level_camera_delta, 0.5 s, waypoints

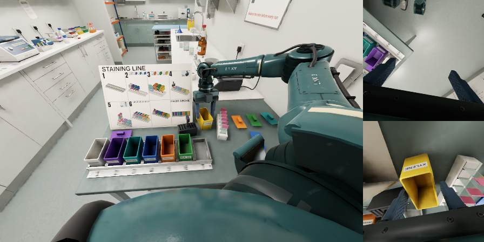R 118 403 455, 7 95 -30, 98 0 22, 66. L -371 186 47, 0 100 0, -82 0 -57, 110. Base. Head -34 45. Camera 468, 0 70 71, 100 0 0

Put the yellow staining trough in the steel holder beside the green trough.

R500504500500500500479 L500500500 B500500500
